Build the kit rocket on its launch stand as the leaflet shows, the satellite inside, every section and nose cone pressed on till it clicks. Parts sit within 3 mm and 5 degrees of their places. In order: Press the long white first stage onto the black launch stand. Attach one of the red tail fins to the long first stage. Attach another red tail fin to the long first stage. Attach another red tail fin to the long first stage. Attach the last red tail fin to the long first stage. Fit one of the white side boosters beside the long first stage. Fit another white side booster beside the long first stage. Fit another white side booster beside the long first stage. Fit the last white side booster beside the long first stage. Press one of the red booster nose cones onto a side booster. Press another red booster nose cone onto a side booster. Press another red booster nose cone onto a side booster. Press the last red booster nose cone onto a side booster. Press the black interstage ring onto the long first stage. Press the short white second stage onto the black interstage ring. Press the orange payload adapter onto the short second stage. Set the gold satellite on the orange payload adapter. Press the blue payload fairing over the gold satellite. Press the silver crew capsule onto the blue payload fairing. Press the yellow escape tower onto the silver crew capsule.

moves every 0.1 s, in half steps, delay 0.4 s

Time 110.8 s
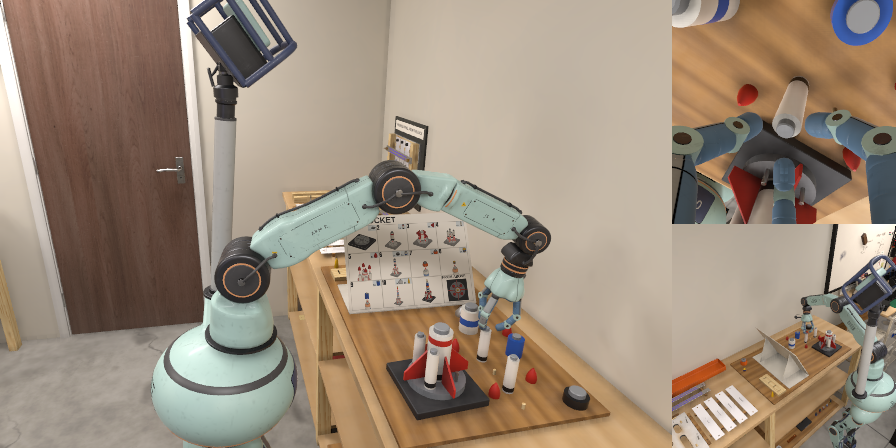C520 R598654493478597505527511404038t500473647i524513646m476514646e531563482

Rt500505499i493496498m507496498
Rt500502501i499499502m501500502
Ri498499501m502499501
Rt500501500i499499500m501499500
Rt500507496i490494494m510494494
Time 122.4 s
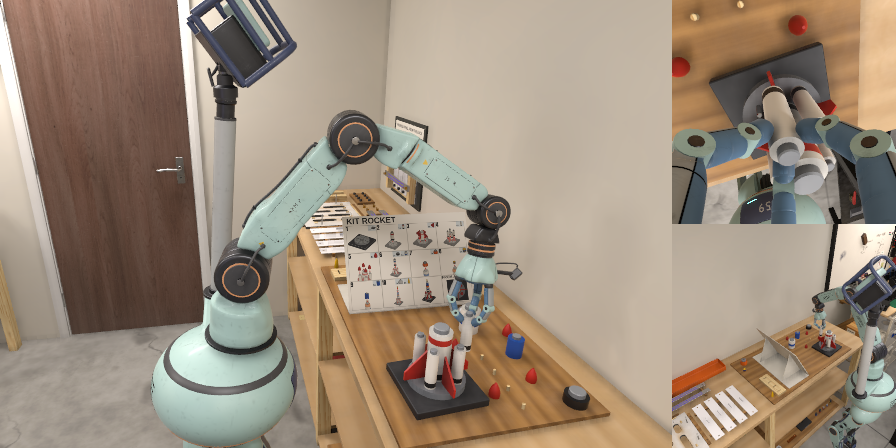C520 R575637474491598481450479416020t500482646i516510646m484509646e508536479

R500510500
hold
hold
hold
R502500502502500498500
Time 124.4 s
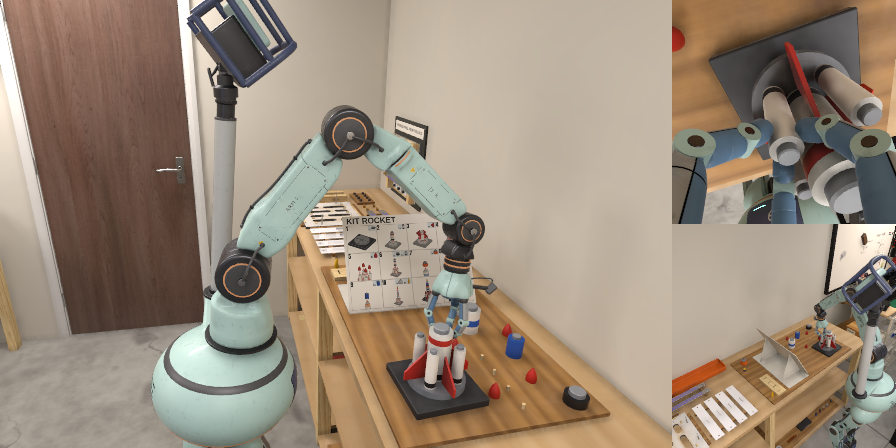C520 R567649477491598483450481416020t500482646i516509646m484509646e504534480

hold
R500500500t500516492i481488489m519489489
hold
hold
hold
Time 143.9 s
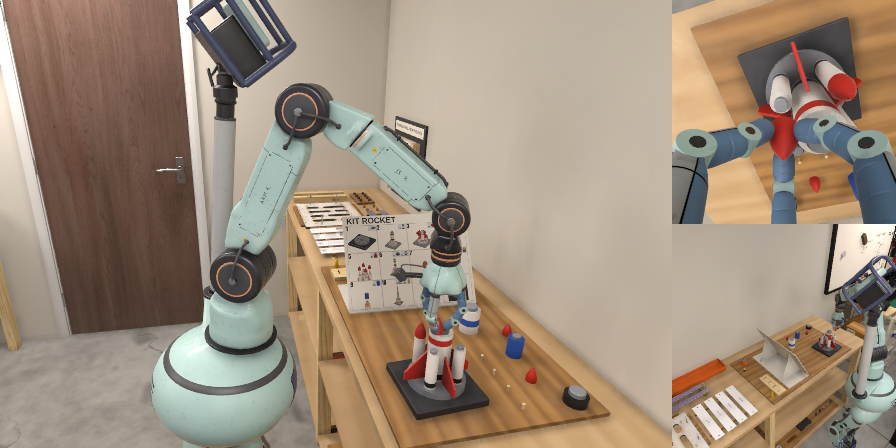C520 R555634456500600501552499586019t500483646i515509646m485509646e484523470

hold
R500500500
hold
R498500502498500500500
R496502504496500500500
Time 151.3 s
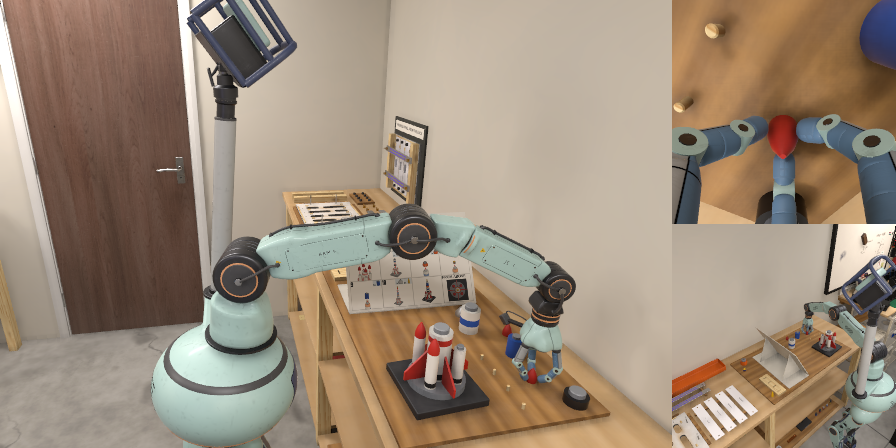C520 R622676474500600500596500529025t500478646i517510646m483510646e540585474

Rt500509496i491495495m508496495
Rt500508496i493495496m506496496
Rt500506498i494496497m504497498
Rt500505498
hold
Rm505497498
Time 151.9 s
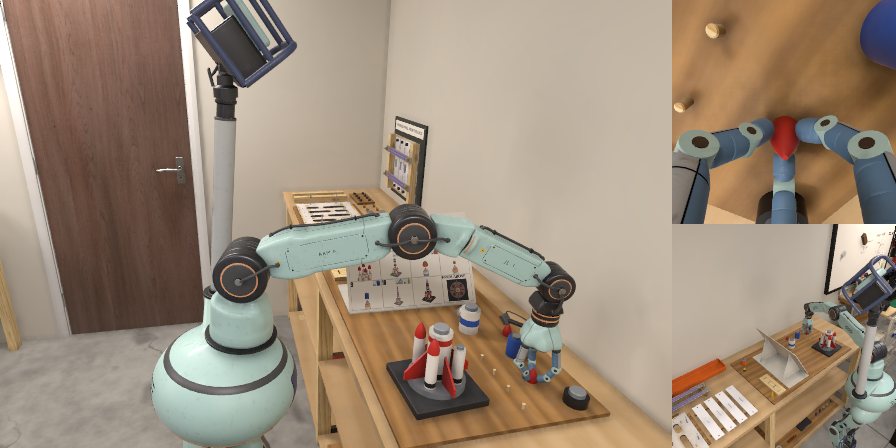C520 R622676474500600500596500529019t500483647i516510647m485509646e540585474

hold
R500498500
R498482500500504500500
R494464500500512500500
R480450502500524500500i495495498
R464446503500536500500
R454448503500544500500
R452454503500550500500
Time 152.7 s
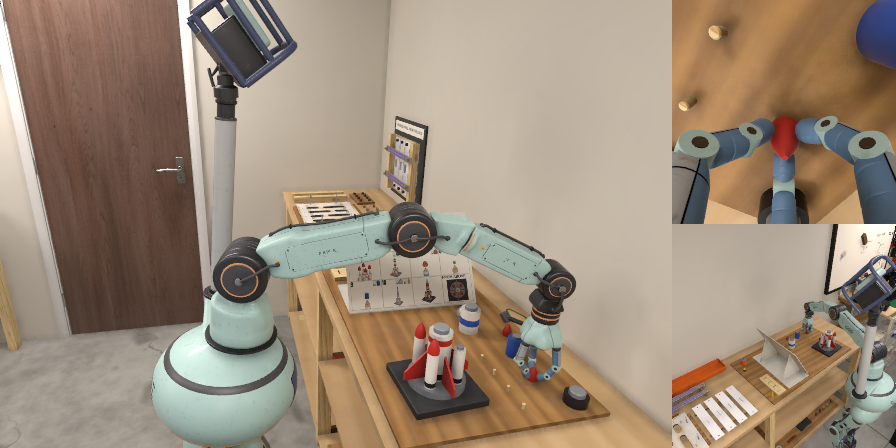C520 R622674474500600500596500526019t500483647i515510647m485509646e540584474

R454458505500554500500i494494496
R458464505500554502500t500506497i493494496m506496497
R462468503500554502500i494495497m505497498
R464472501500554502500i494494496m506497497
R464474503500554502500t500506498i495495497m505497498
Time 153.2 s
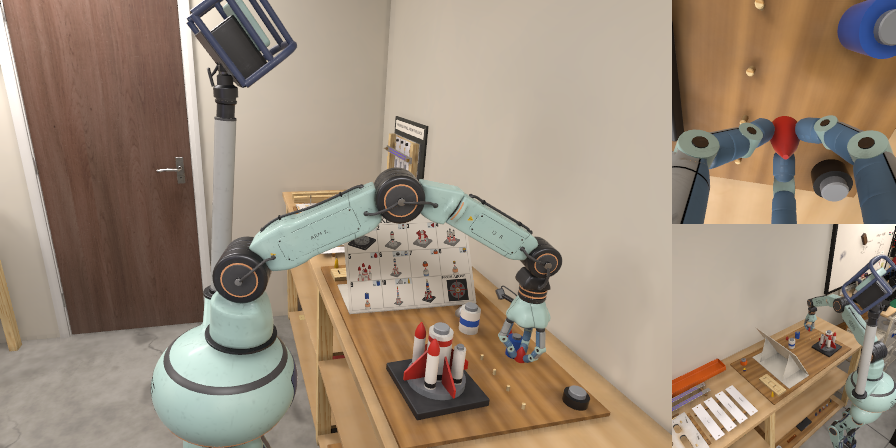C520 R611660474501600500599499488019t500483647i516510647m485509646e532565474

R466476503500554500500i494494496m506496497
R466476503500554500500t500507497i492494496
R466476503500554502500t500508497m507496497
R466478503500554502500t500507497i494495497m506497497
R466478501500554500500t500506497m505497497
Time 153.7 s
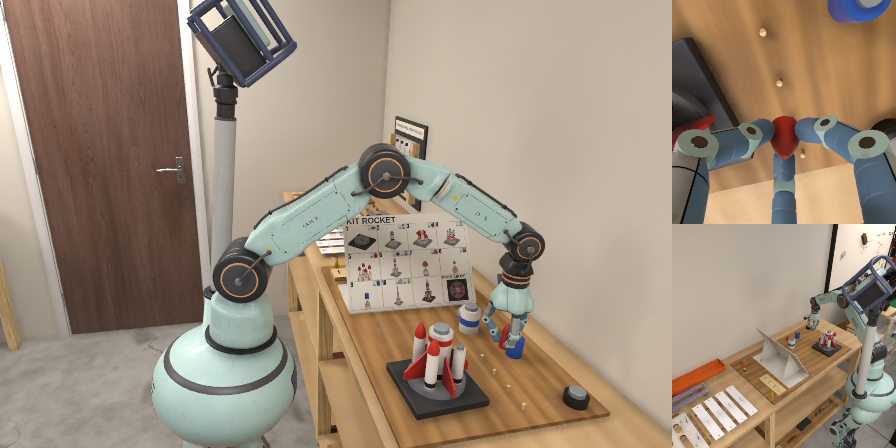C520 R601652475500600499581500441019t500483647i516509647m485509646e524552475

R466478501500554500500
R466478503500554502500t500507497i493494496m506496497
R464478503500552502500m505496498
R460478503500554500500t500506498i494495497m504497498
R456476503500554500500i495495497
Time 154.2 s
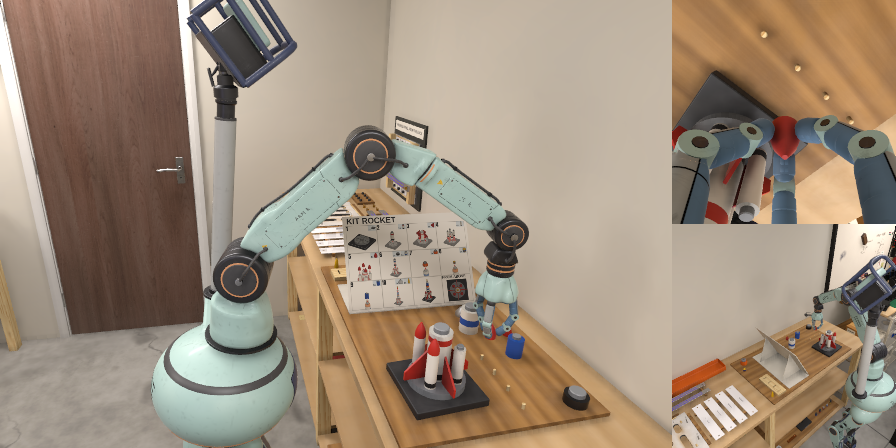C520 R592646475500600499541499409019t500483647i516509646m485509646e516543475

R454476505500552500500m505497498
R450476505500552502500
R446478505500550502500
R448488505498544502500
R456498503498536500500m504497498
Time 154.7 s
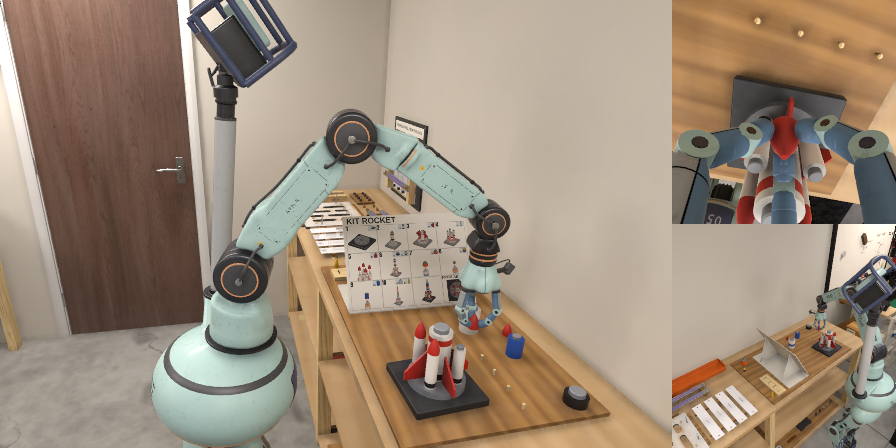C520 R581640476500600499492499400019t500483647i516509646m485508646e507535476

R472516502500524500500
R488528500500512502500
R498522500
R500508500500500500500
R500500500
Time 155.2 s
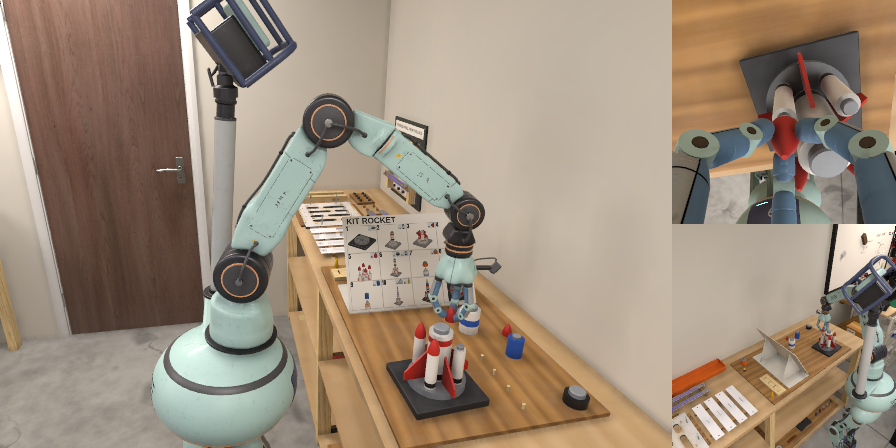C520 R567637477500600499453499412019t500483647i516509646m485509646e495528476

hold
hold
hold
R500502500502500500500
R500504498504500498500
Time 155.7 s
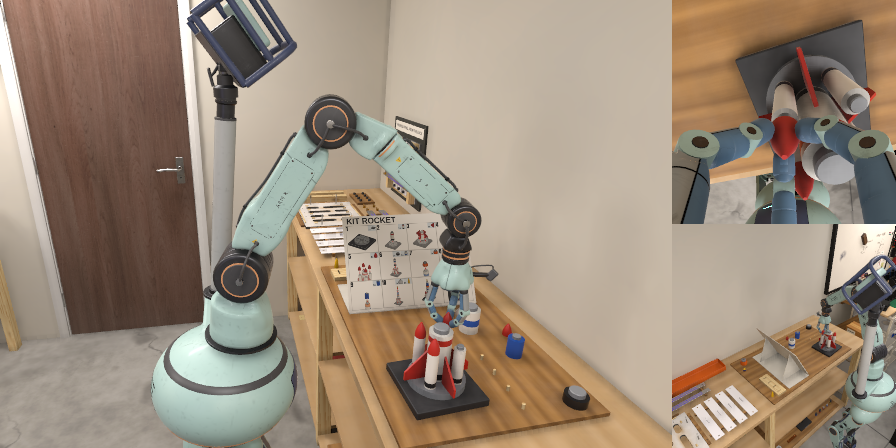C520 R567640477499600499450499413019t500483647i516509646m485509646e496528476

R500506498
R498508500
R498512500
R500512500
R500512500
R500510500
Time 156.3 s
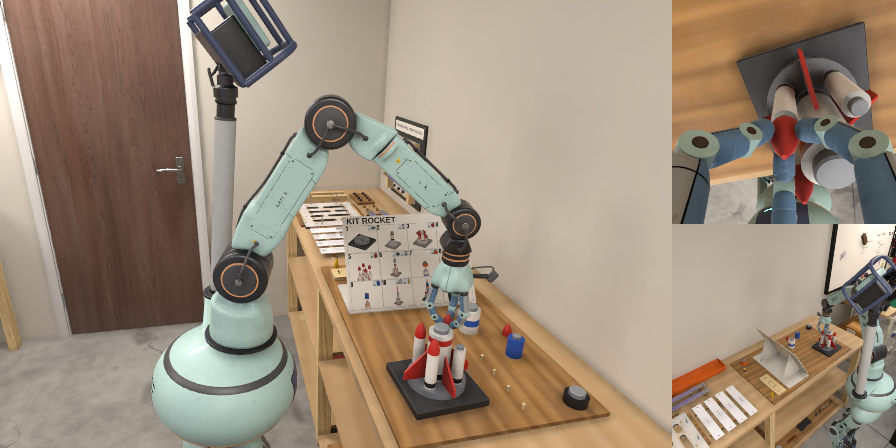C520 R567641476500600501450501413019t500483647i516509646m485509646e496528476

R500506500
hold
hold
R500508500t500508496i492494496m507495496
R500514500t500516492i483488490m516490490
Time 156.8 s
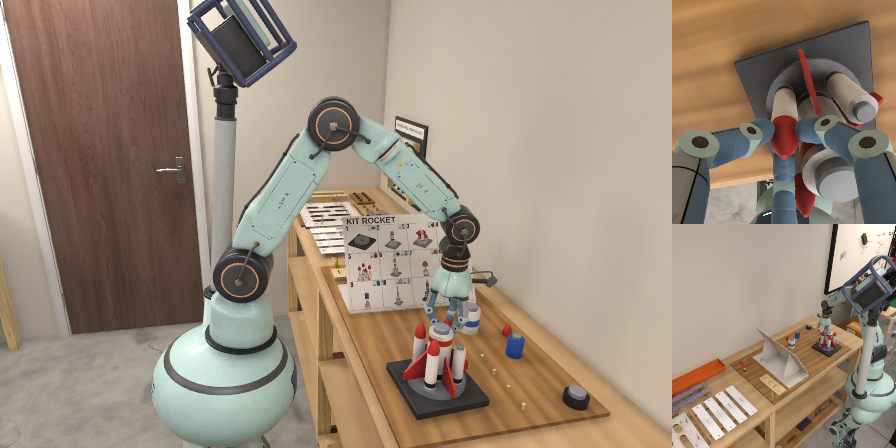C520 R567644476500600501450501413019t500483647i516509646m485509646e498529476

R500520500t500523487i474483482m525485482
R500524500t500529481i467479473m532481474
R500522500t500531479i463479469m535480470
R500522500t500532478i462478467m536479468
hold
Rt500531479i463477467
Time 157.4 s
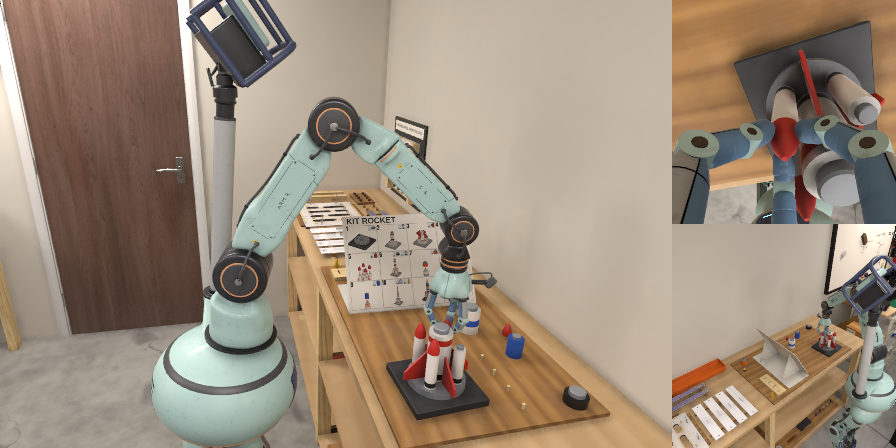C520 R566645477501600501450501413017t500484646i515509646m486508645e498529476

R500520500
R500508500
R500498500t500524486i470481478m529483479
R500498500t500509496i489493494m511494494
Rt500499500i501500500m499500500
Rt500497500i502502500m498502500
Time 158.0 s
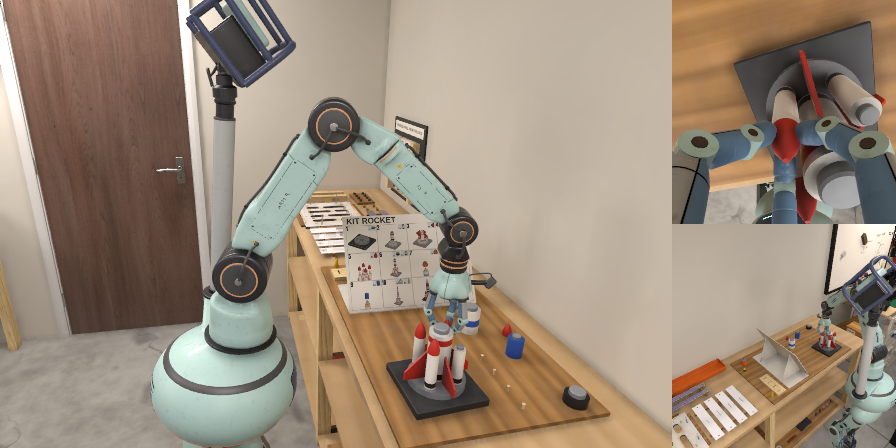C520 R566645477501600501450501413016t500485645i515510645m486508645e498530476

Rt500495500i504502500m496502500
Rt500491500i507503500m493504500
Ri507503501m493504501
Ri504501501m495502501
Rm498501501
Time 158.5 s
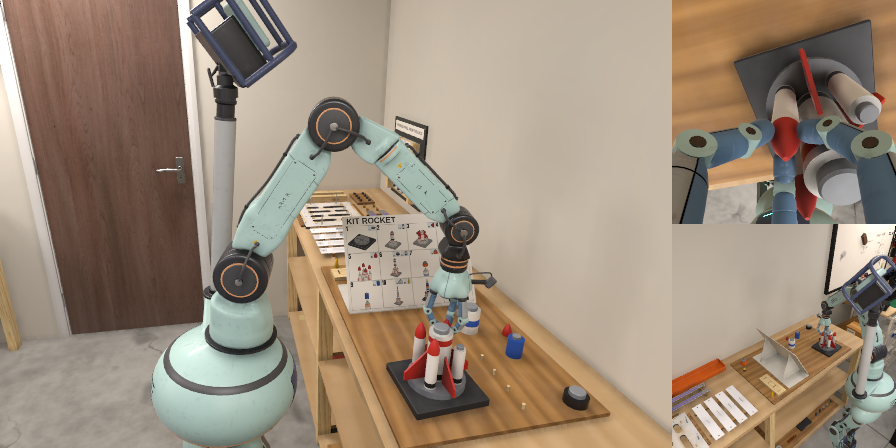C520 R566645477500600501450501413021t500482646i516511646m484509645e498529476

hold
Rt500500501
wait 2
R500478500
R502454502
R512440510
R530444522502500500500
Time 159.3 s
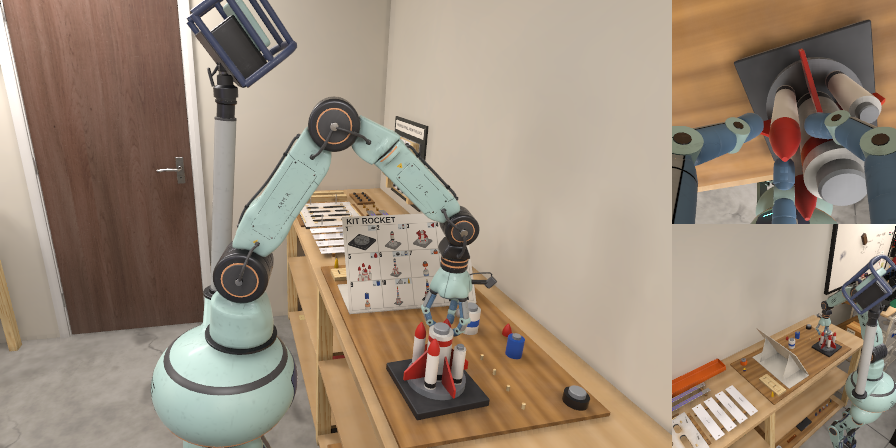C520 R566645477500600501450501413037t500473647i523513647m477513646e498529476

R559474545502500498500
R585508565
R595530576500498498500
R595538576502498496500
R591542574504498494500
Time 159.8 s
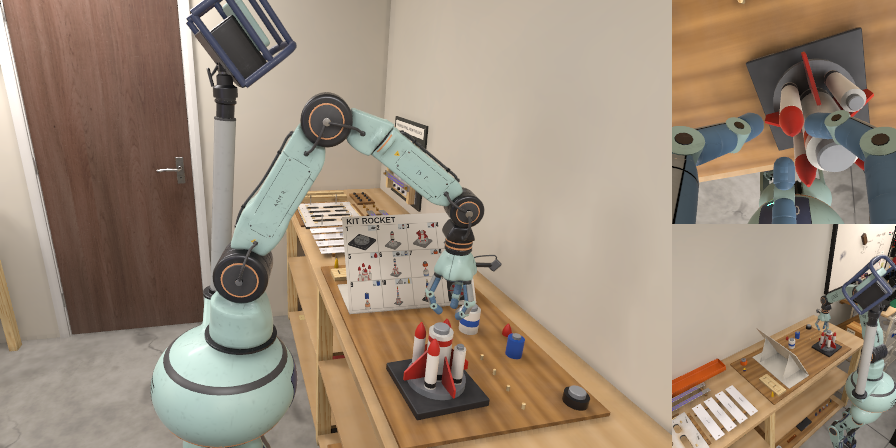C520 R569634479501600501450501413037t500473647i523513647m477513646e494527476

R591546572
R591550570502500494500
R589554569502498494500
R587556567502498494500
R579558561
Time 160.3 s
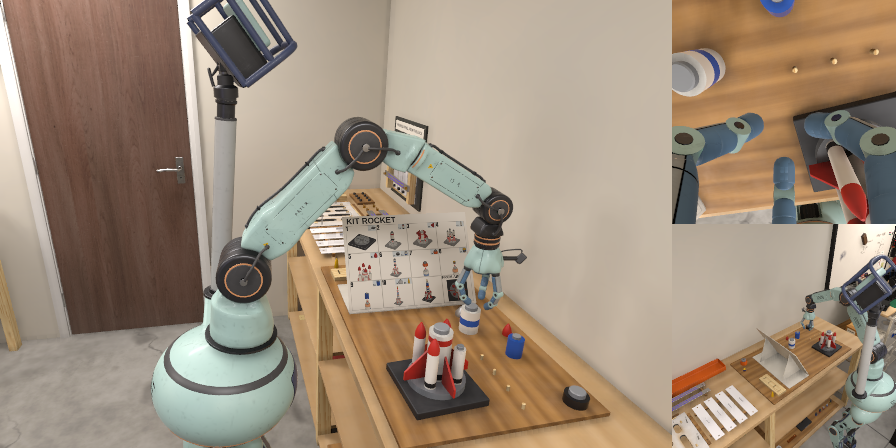C520 R593640499503600502451503413037t500473647i523513647m477513646e514542484

R567558553502500496500
R553554541
R532550525502498496500
R516544510
R506524502
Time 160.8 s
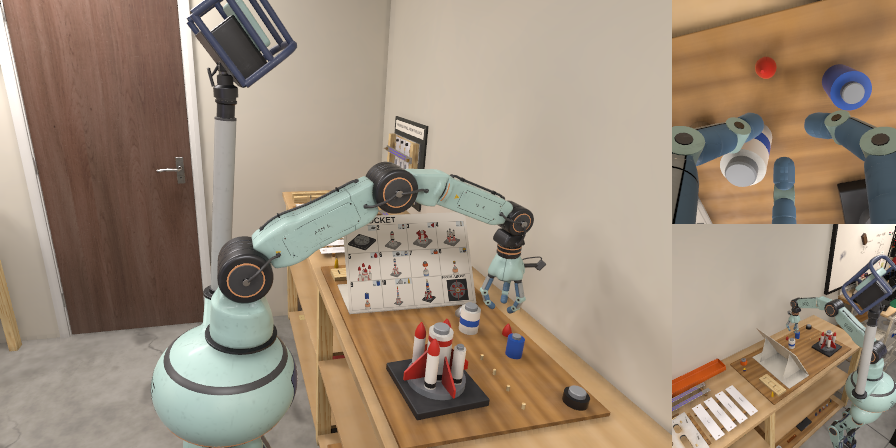C520 R617654518505600503452505412037t500473647i523513647m477513646e532570494

hold
R500500500
hold
R500502500
R500510494
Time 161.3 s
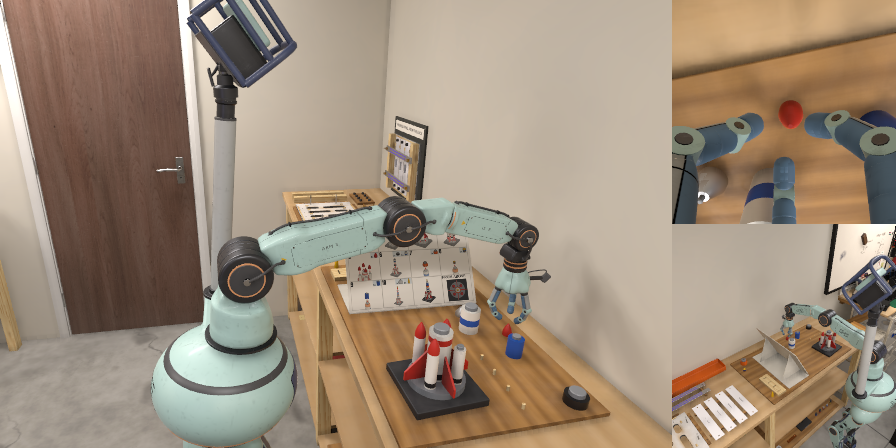C520 R624666524507600504453507412037t500473647i523513647m477513646e538588498

R500522490500502500500
R500534492
R500540498t500502500i499499500
R500536500t500505498i495497498m505497498
R500528500t500501500i499500500m500499500
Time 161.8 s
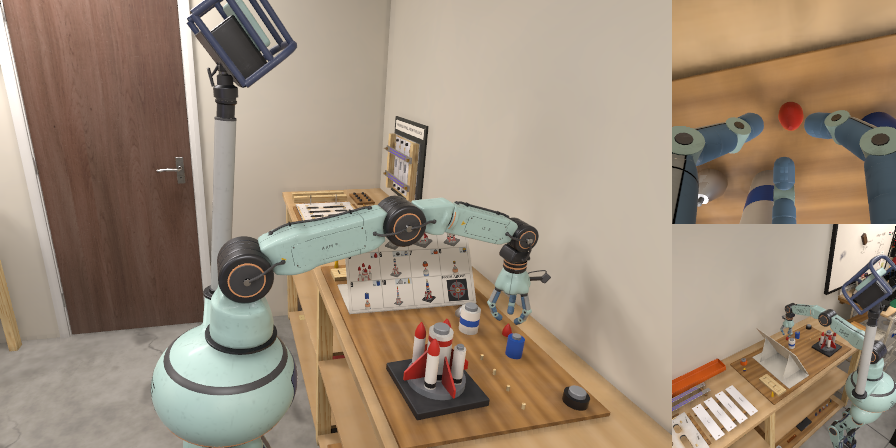C520 R624667524507600504453507412037t500473647i523513647m477513646e538588498

R500514500t500504499i496497499m504497499
Rt500499501i501501501m498501501
Rm500500501
Rt500504501i492496501m508496501
Rt500505500
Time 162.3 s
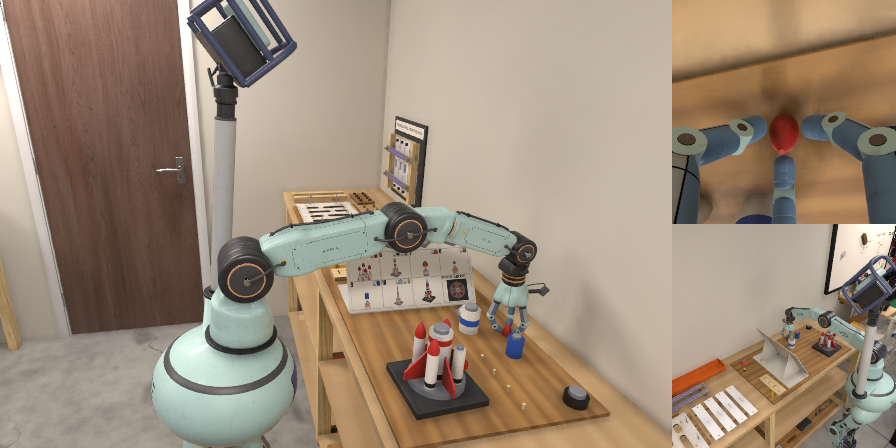C520 R624676523507600504452507412031t500477646i520512646m480512646e539592497

Rt500506500i495497500m505497500
hold
Rt500504498i494496497m505497497
Rt500507497i490494495m510494495
Ri489494495m510494495
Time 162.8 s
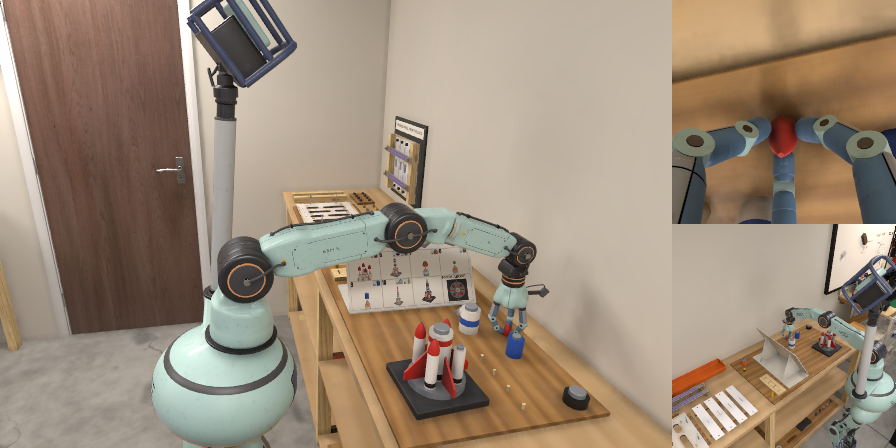C520 R624676523507600504452507412021t500480647i515509648m484509647e539592497

Rt500507497i490494495
hold
Rm509496496
Ri491495495
R498490498
R496470496500498500500
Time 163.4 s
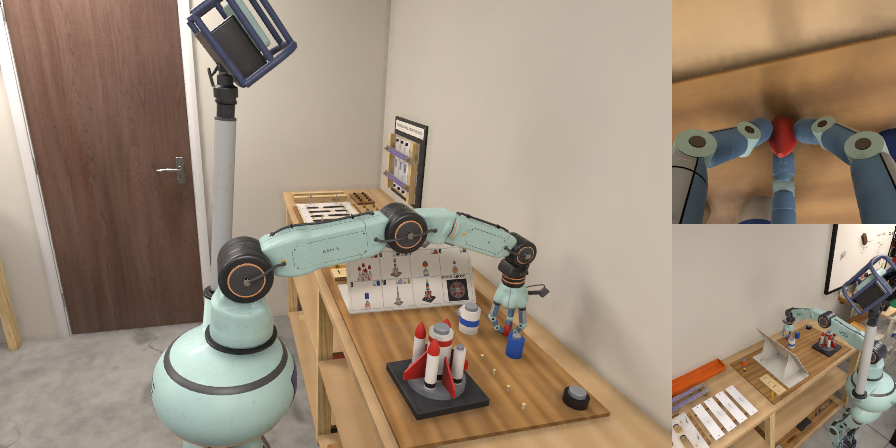C520 R624676523507600504452507412019t500481647i514509647m485508647e539592497

R484452482500496500500
R467442461500492500500
R449438441500490500500
R435436427500486500500
R427436419500482502500
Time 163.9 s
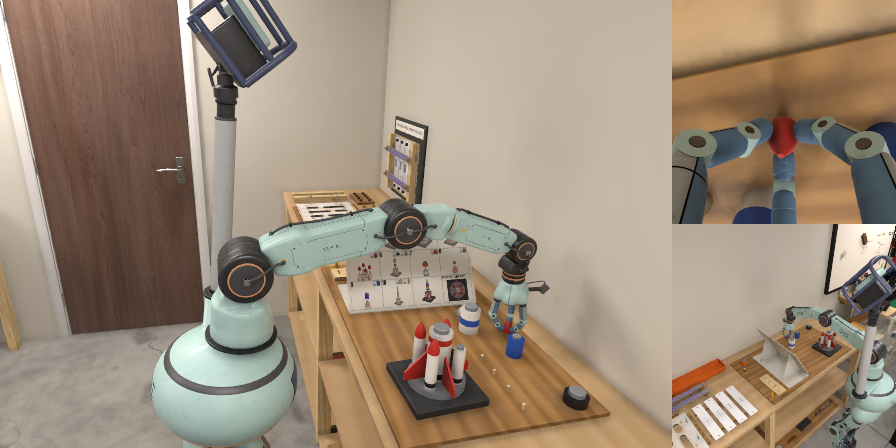C520 R624672522508600504453507412019t500482647i514509647m485508647e538589497

R425442415500480502500
R425446413500478502500
R423446411498474502500
R423450413498474502500
R421452413498476502500
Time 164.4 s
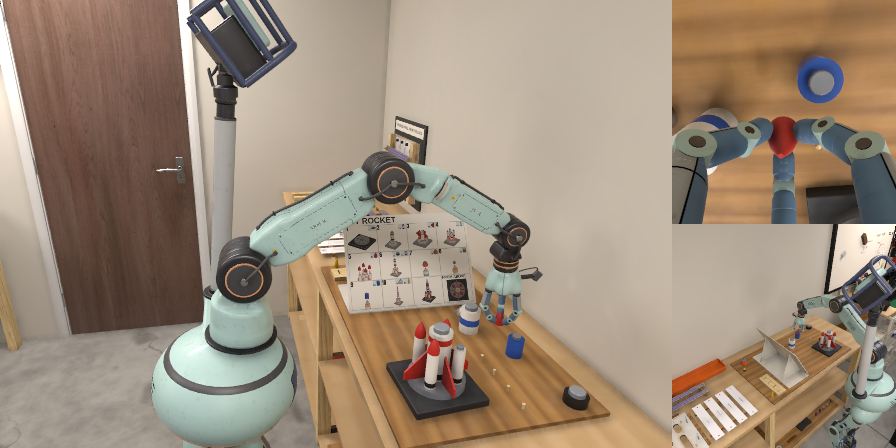C520 R608655504507600506465508407019t500482647i514509647m485508647e528559488

R421456411500478502500
R425462411500482502500
R431472419498486502500
R439482429498488502500
R457502449498492504500
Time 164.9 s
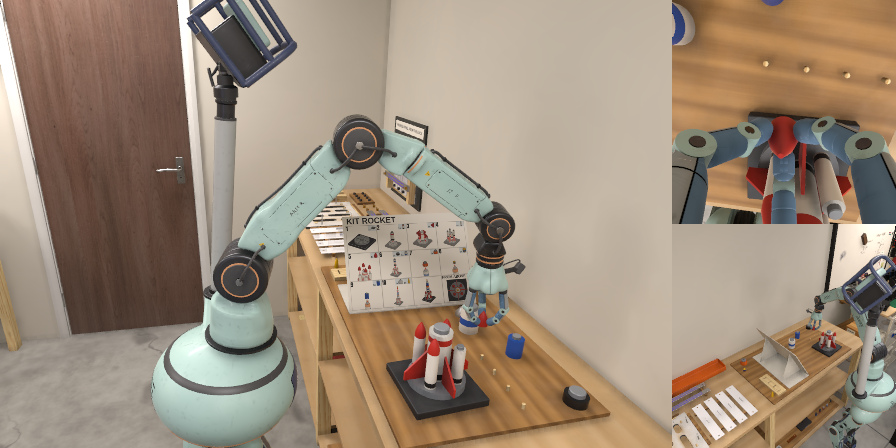C520 R587641479506600507487508401019t500482647i514509647m485508647e510538476

R476524472500494502500
R492530488
R498516496498500502500
hold
R500500500500500500500
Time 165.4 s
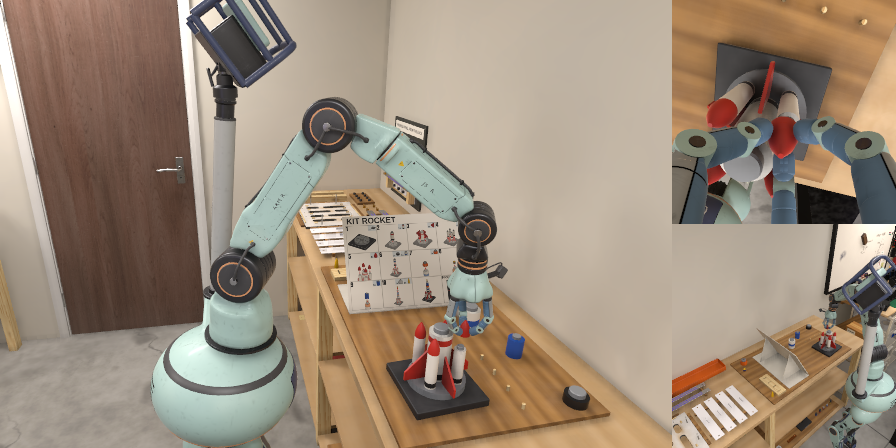C520 R572638461505600507498507400019t500482647i514509647m485508647e497529469

hold
R500500500
hold
R500502500500500502500
R498506500500500504500
